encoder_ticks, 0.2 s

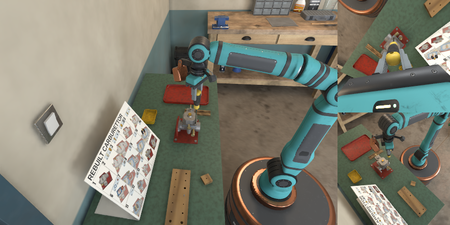R joints -12 -8 90 0 97 28, 555 102 286, 0 0 -100, 28 96 0, 31. Camera 338 846 871, 33 -67 -66, -91 -41 -4
1915,1960,3074,2047,3156,2366,31

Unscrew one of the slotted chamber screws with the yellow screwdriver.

1914,1960,3074,2047,3157,2118,22
